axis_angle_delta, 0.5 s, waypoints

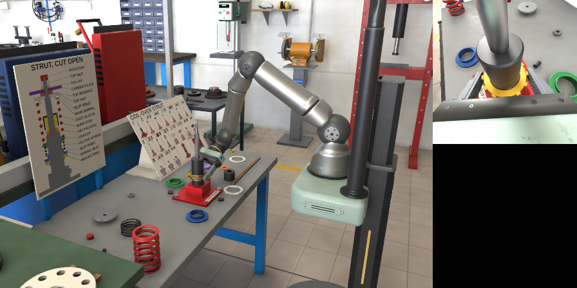R 549 94 815, 25 77 -58, 95 -31 0, 81. Base. Camera -172 1387 1483, 41 -84 -34, -90 -44 -1

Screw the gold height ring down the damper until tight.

position: 0.0 0.2 0.0; rotation: 0.00 0.00 -1.00 46.2; gripper: 7.1
base: 0.0 0.0 0.0
